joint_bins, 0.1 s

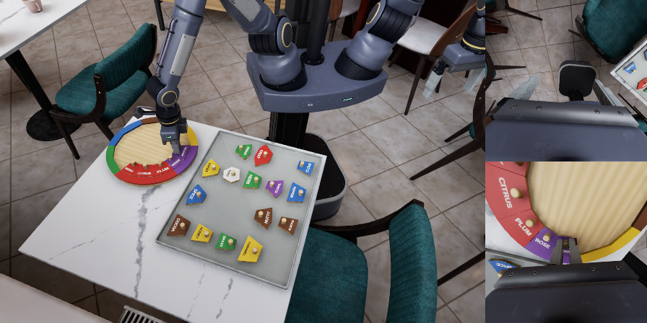R joints 40 27 -27 107 6 31 33, 240 -544 787, 0 0 -100, -98 18 0, 11. L joints -24 15 -10 100 -18 71 21, 418 171 1025, 0 0 -100, 0 -100 0, 110. Torso joints 478. Base. Camera 944 -489 1532, -62 14 -77, 22 98 0

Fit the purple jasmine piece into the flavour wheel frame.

128 128 128 128 128 128 128 17 128 128 128 128 128 128 128 255 128 128 128 128
